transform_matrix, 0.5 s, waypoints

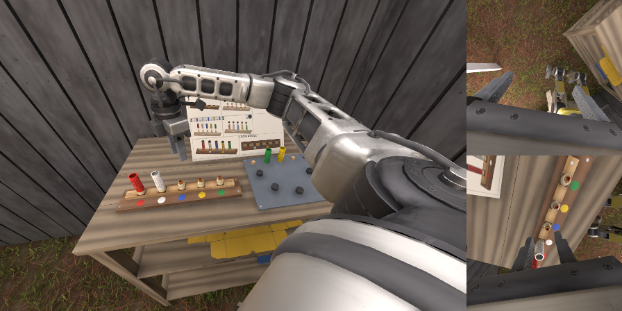R 479 -198 156, 1 0 -100, -100 3 -1, 37. L 340 331 318, 0 0 -100, 0 -100 0, 110. Base. Head -44 38. Camera 102 -60 437, 57 -54 -62, -69 -72 0
right matrix: -0.032 -0.999 0.007 0.479 -0.999 0.032 0.004 -0.198 -0.004 -0.007 -1.000 0.156; gripper: 0.037
left matrix: 1.000 0.000 0.000 0.340 0.000 -1.000 -0.001 0.331 0.000 0.001 -1.000 0.318; gripper: 0.110
base: 0.000 0.000 0.000
head: -0.766 0.669

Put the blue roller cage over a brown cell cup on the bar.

right matrix: -0.034 -0.999 0.002 0.396 -0.999 0.034 0.002 -0.379 -0.002 -0.001 -1.000 0.148
left matrix: 1.000 0.000 0.000 0.340 0.000 -1.000 0.000 0.331 0.000 0.000 -1.000 0.318
head: -0.764 0.669
